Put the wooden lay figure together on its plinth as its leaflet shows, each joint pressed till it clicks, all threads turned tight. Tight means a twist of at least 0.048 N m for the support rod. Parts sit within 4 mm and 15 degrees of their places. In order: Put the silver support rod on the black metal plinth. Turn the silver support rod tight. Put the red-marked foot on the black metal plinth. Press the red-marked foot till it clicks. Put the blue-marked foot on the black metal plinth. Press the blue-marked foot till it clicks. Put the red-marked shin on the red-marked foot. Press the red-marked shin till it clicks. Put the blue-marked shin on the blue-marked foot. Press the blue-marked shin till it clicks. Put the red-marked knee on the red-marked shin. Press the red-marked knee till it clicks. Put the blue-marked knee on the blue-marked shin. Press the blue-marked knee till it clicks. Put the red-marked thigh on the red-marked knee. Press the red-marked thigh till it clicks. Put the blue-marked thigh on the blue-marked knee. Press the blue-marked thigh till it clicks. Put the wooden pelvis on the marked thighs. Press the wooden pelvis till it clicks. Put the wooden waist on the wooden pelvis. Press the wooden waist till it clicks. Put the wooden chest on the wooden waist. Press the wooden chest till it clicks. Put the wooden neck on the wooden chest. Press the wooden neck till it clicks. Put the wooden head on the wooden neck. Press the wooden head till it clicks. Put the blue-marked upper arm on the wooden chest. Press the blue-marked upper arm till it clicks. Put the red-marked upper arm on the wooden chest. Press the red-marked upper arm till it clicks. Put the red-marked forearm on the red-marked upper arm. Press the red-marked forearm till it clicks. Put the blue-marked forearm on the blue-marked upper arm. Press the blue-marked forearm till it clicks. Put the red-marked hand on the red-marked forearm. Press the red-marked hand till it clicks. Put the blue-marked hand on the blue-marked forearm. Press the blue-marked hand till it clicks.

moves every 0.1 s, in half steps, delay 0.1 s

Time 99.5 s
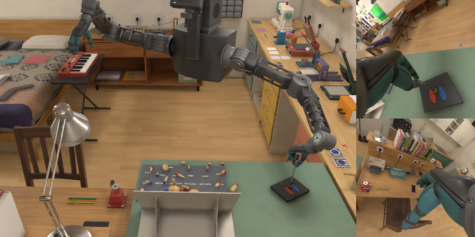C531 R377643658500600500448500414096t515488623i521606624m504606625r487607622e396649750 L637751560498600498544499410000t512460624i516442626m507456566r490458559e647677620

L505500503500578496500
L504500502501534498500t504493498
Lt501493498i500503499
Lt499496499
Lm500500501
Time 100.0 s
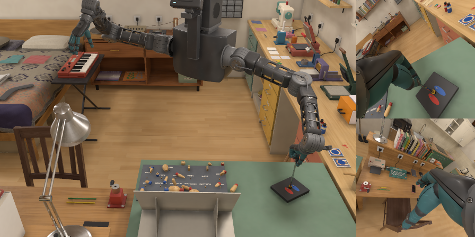C531 R377643658500600500448500414096t515488623i521606624m504606625r487607622e396649750 L639751560498600499511499401000t517459624i517448625m507456566r490458559e646674618

L498500499500494500500t499498499i500501500m500500502r500500501
L498500499500484500500t498502499i499497500r500501503
L498500499500460500500t499508500i499492501m500500502r500501506
L499500502500426500500t499510500i499490500m500502505r500501506
L500500500501400503500i498490501
L501502503503390504500i499494500m500501504
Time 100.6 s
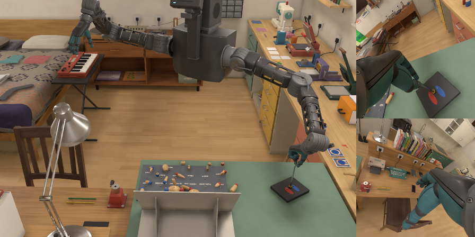C531 R377643658500600500448500414096t515488623i521606624m504606625r487607622e396649750 L638751560499600498546499411003t515467624i516440625m507457570r490460565e647677621

L500502500503388504500i500498500
L502502501502386501500i500501500m500499502e521556587
L502500501502386501500
L502500501501386503500e514552605
L500500500501388503500
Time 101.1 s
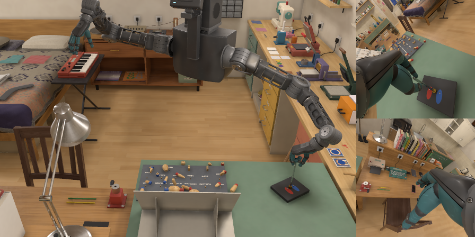C531 R377643658500600500448500414096t515488623i521606624m504606625r487607622e396650750 L638751560499600499599501489007t515469624i515437626m507457574r490460566e652691643

L502500501502388501500
L500500500501388503500
L499502502501386503500e479544598
L497502501501388503500e454572584
L496502498499390502500e432592563
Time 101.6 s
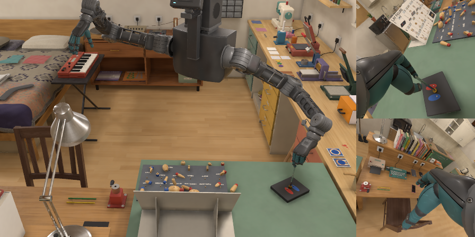C531 R377643658500600500448500414096t515488623i521606624m504606625r487607622e396649750 L639751560499600499564501577007t515469624i515437626m507457574r490460566e648703668

L496500498499406502500
L498498499500446500500
hold
hold
L498502499500500500500
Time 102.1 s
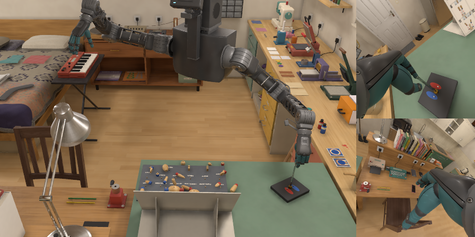C531 R377643658500600500448500414096t515488623i521606624m504606625r487607622e396650750 L639751560499600498516502599007t515469624i515437626m507457574r490460566e641712673

hold
hold
Lt500497500i501504500
Lt500496500i501506500
hold
Lt499496500i500506500
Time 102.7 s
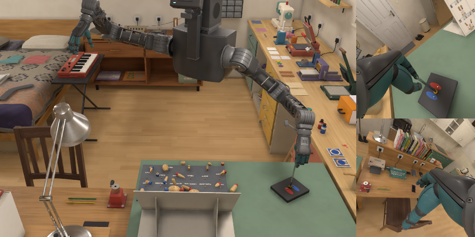C531 R377643658500600500448500414096t515488623i521606624m504606625r487607622e396650750 L638751560499600498516502599002t516466624i516442626m507457574r490460566e640712673

Lt499496500i500506500
Li501506499
Lt500496500i500501499
Lt500496500
L499500502500504500500t500496500
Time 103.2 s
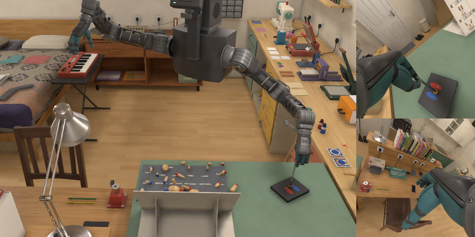C531 R377643658500600500448500414096t515488623i521606624m504606625r487607622e396650750 L638751560499600498516502599000t515461624i516444626m507457574r490460566e641712673

L499500502500536500500t500496500
L498500499501576498500t501498499i501506498m499500499e528472465
L500500500499606497500m500500497r500500498
L497500501498616499500r500500497
L496500503498618499500t500499499m500500497
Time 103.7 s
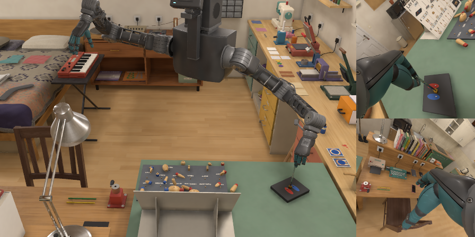C531 R377643658500600500448500414096t515488623i521606624m504606625r487607622e396650750 L639751560499600498572502569000t515458624i516443626m507457572r490460564e646706663

L496500503500618500500i501508498m500500497r500500497
L498500504501618498500t500498499
L500500504501618498500t501497499i502509497m500500497r500499498
L501502507499618497500i502510497r500499498
L503502506500618496500m500500497e496430402
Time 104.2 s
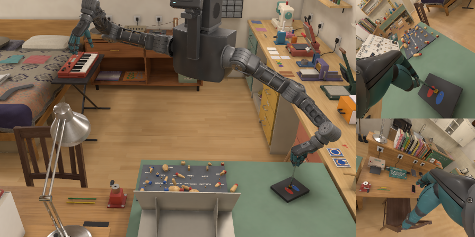C531 R377642658500600500448500414096t515488623i521606624m504606625r487607622e396650750 L637751559498600497597501475000t514459623i516442626m506456568r490459561e649694637

L506500506500618496500m500499498r500499498e495414409
L507500504501618494500t503495499e489418419
L507500504500618496500
L505500503498616495500
L504500502500586496500t504493498i501508497
